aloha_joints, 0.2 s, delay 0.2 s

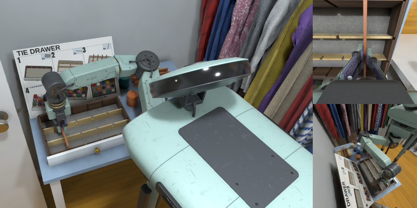R joints 32 108 -81 116 -70 90 96, 600 201 61, 0 0 -100, 20 98 0, 5. Torso joints 580. Base. Camera -184 469 1056, 49 -50 -72, -61 -78 12
[0.566, 1.882, -1.414, 2.017, -1.224, 1.575, 1.678, 0.04, 0.580, 0.000, 0.000, 0.000]

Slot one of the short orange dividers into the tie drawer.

[0.565, 1.871, -1.434, 2.028, -1.242, 1.560, 1.684, 0.00, 0.580, 0.000, 0.000, 0.000]
